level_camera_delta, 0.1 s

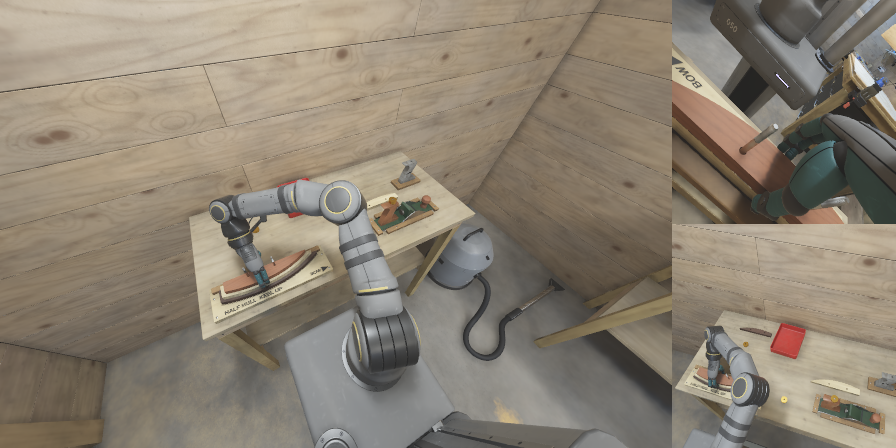R -217 609 308, 2 100 1, 45 0 -89, 50, tips 13 7 105, 18 69 106, 4 70 106. Base. Camera 1554, 0 77 63, 100 0 0

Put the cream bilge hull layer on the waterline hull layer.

R500500500500500500505t500498500i500504500m499503500
